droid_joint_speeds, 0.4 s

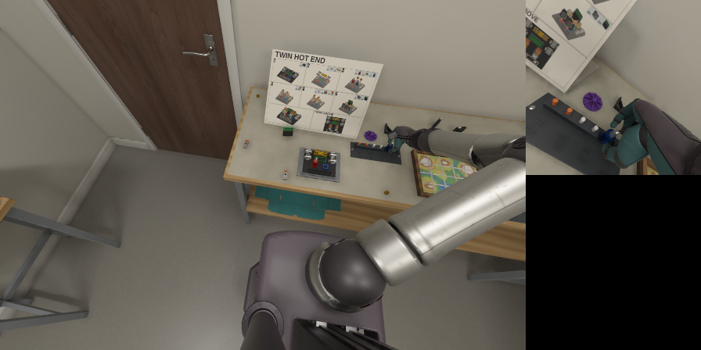R joints 55 64 30 82 10 7 -55, 611 -291 41, 5 0 -100, 100 -4 5, 18, tips 15 23 124, 16 70 126, 6 43 74, -10 40 66, -21 40 59. Torso joints 775. Base. Camera 6 160 791, 46 7 -88, 14 -99 0

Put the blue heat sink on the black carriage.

[0.00, 0.00, 0.00, 0.00, 0.00, 0.00, 0.00, 0.88, 0.000, 0.011, 0.002, -0.001, -0.011, 0.000, 0.000, 0.000, 0.000, 0.000, 0.000, 0.000, 0.000, 0.000, 0.000, 0.000, 0.000, 0.000, 0.000]
